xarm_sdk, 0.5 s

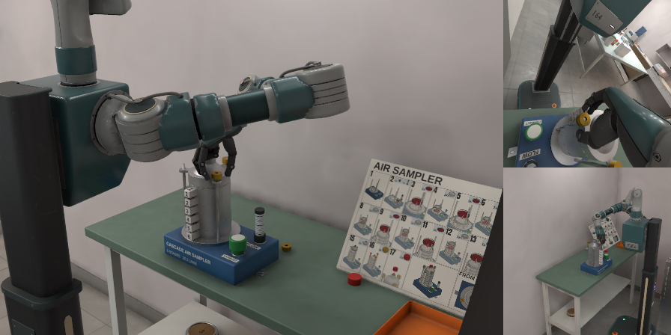R 376 -92 260, 0 1 -100, -74 67 0, 38, tips 15 20 124, 24 73 126, 6 73 126, -10 41 63, -22 40 56. Base. Camera -693 -896 772, 78 51 -35, 55 -84 -1
arm.set_servo_cartesian([375.5, -92.1, 259.8, 179.9, 0.4, -132.2])
arm.set_gripper_position(338)
arm.move_thumb(14.9, 19.7, 124.4)
arm.move_index(24.0, 72.8, 125.6)
arm.move_middle(6.5, 73.0, 125.5)
arm.move_ring(-9.8, 40.9, 63.3)
arm.move_little(-21.9, 39.9, 56.3)
base.move(0.0, 0.0, 0.0)

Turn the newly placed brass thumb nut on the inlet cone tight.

arm.set_servo_cartesian([376.1, -91.0, 259.6, 180.3, 0.1, -74.2])
arm.set_gripper_position(330)
arm.move_thumb(15.1, 20.7, 124.4)
arm.move_index(24.0, 72.2, 125.6)
arm.move_middle(6.5, 72.9, 125.6)
arm.move_ring(-9.7, 39.9, 65.9)
arm.move_little(-21.8, 39.8, 59.2)
base.move(0.0, -0.1, 0.0)
